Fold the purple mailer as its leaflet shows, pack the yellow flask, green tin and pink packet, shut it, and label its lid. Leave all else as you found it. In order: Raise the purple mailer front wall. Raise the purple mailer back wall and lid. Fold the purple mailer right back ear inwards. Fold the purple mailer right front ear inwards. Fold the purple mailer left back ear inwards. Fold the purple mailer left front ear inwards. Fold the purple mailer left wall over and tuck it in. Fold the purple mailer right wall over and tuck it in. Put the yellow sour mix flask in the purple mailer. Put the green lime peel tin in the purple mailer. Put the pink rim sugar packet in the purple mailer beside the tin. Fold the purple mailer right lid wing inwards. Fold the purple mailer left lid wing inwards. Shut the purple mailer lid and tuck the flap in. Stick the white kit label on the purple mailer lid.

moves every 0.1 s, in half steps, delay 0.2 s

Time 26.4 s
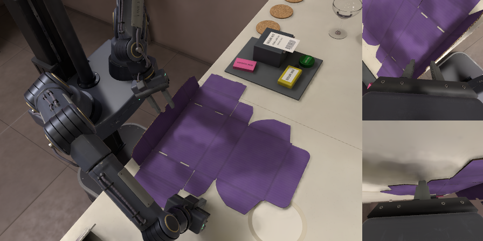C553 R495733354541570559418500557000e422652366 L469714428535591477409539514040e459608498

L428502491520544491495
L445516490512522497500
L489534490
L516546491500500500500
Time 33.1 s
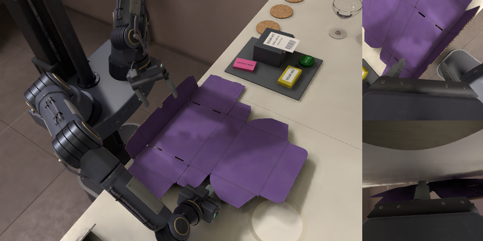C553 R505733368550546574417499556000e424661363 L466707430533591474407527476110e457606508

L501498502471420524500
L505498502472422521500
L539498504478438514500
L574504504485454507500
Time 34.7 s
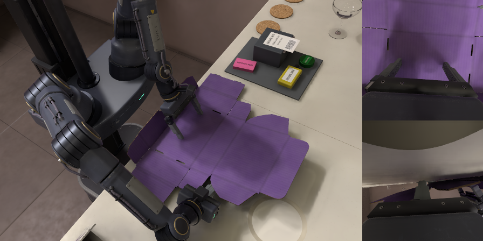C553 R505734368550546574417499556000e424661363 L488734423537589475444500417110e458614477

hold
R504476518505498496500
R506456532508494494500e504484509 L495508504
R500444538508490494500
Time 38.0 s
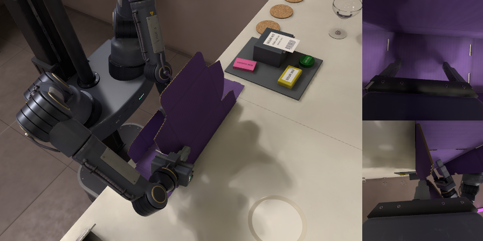C553 R488715386539540583409500542000e413641367 L488734424537590476443501418110e458614477

R521522425475512513500
R504526426472512515500
R488524426470512516500
R478520429468510517500
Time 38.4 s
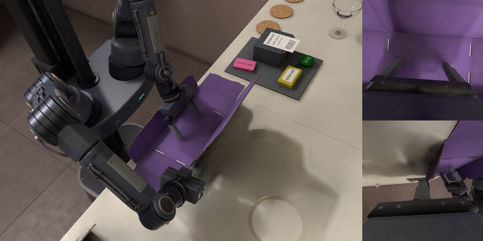C553 R493719371541554573413499550000e417644368 L488734424537590476443501418110e458614477

R476510452468502512500
R478504475466488502500
R486500493463462477500
R493500499462438456500
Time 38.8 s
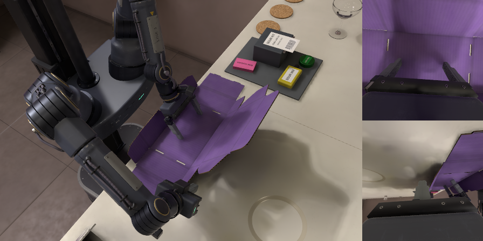C553 R488722359537574557412507547000e416639371 L488734424537590476443501418110e458614477

R498498501462424445500
R501498502461422443500
R501498502462422440500
R498498501463422442500
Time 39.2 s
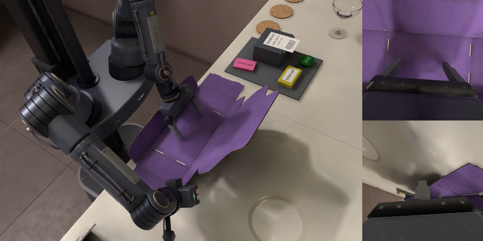C553 R488722359536575555413549491000e413639369 L488734424537590476443501418110e458614477

R498498501463422442500
R501498502463424442500
R499500503463424442500
R498500501463424447500
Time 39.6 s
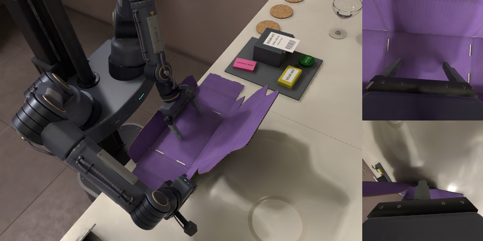C553 R488722359537575556459567438000e409641365 L488734424537590476443501418110e458614477

R490498498464444468500
R485496491467468491500
R487494495478488501500
hold
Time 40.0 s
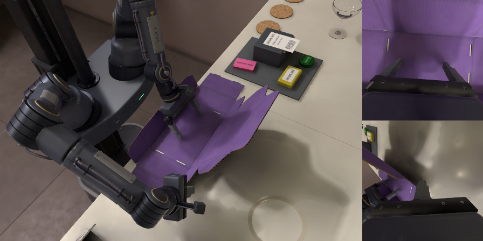C553 R486722358533580550496555416000e407640365 L488734424537590476443501418110e458614477

hold
hold
R508518514500498500500
R515536524
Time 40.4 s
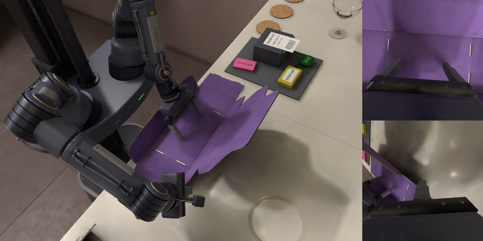C553 R486722358532582548496552414000e407639366 L488734424537590476443501418110e458614477

R516544535
R509540535
R489522538497504499500e496484511
R466502542496506500500
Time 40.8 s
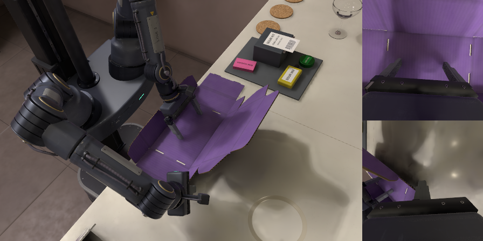C553 R488730365531582548497552414000e410641365 L488734424537590476443501418110e458614477

R455484545496514502500
R455486551500520504500
R467488557503526507500
R479486565504528509500
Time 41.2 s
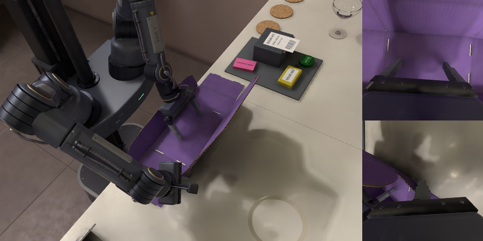C553 R480728371535583543488550414000e402632370 L488734424537590476443501418110e458614477

R494488564503532512500
R508492565503534512500
R518496558502534514500
R523498551501528513500
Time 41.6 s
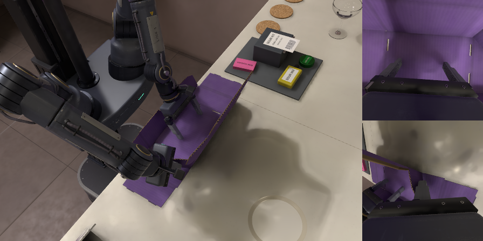C553 R478725383537585537466550420000e400624378 L488734424537590476443501417110e458614477

R534504546498518510500
R541510541496508506500
R530508523
R507500506
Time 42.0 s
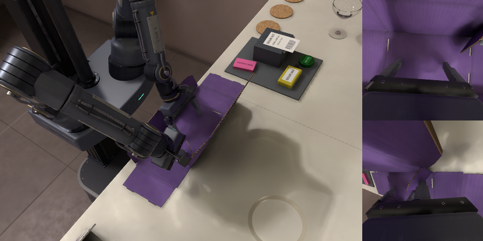C553 R485726392536588531451546426000e407622385 L488734424537590476443501417110e459614477

R470488477501498502500
R437480458503496503500
R413490454510494507500
R402504463516492510500
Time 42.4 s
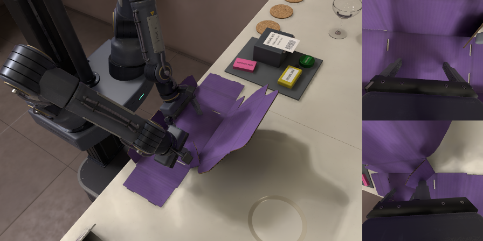C553 R480725389534588532452546425000e403621384 L488734424537590476444501417110e458614477

R396514475515492509500
R395514482510494507500
R396512488
R397510492
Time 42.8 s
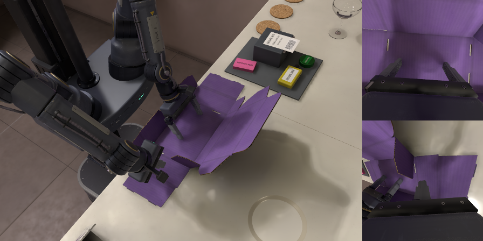C553 R459727382528587541453550427000e393620380 L488734424537590476444501417110e459614478

R400510508
R408510529
R428510548
R454512563
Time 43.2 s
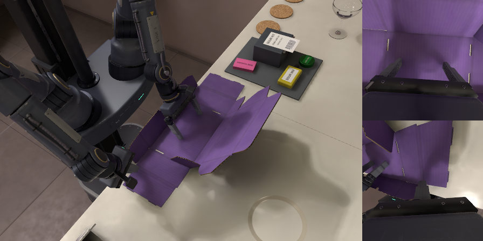C553 R437729385527587542453550427000e381617384 L488734424537590476444501417110e459614477

R498514573
R536514574
R551502540
R549488502
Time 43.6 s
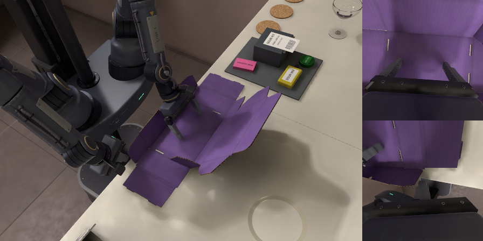C553 R437732397527587541453550427000e380615386 L488734424537590476444501417110e459614477

R543478478
R545476479
R548478489
R549482502
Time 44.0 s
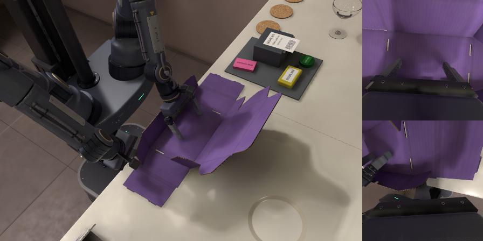C553 R447728395527587542452549427000e385616385 L488734424537590476444501417110e459614477

R551484514
R547486525
R540492535
R533496542
